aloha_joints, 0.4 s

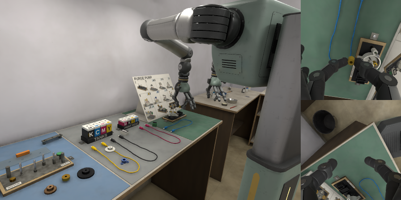R joints 107 56 -125 114 -67 0 -24, 463 -313 146, 1 0 -100, -98 18 -1, 50, tips 0 -35 145, 23 103 129, 0 33 147, -23 101 131. L joints 92 6 -109 97 -71 0 28, 454 -22 120, -1 0 -100, 88 47 0, 8, tips 0 14 145, 23 -86 141, 0 -12 146, -23 -86 141. Torso joints 826. Base. Camera -362 702 427, 82 -51 -26, -51 -86 7
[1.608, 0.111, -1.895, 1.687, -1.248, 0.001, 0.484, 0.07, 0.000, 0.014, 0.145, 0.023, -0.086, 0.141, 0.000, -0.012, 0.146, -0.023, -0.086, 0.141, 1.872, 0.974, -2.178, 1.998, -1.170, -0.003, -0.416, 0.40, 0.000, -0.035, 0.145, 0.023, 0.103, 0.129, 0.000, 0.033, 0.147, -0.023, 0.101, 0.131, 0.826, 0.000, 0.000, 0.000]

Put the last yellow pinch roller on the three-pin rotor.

[1.563, 0.068, -1.946, 1.439, -1.191, 0.034, 0.675, 0.00, 0.000, 0.007, 0.142, 0.023, -0.079, 0.145, 0.000, -0.002, 0.143, -0.023, -0.081, 0.144, 1.875, 0.975, -2.178, 2.000, -1.172, -0.002, -0.415, 0.40, 0.000, -0.035, 0.145, 0.023, 0.103, 0.129, 0.000, 0.033, 0.147, -0.023, 0.103, 0.129, 0.826, 0.000, 0.000, 0.000]
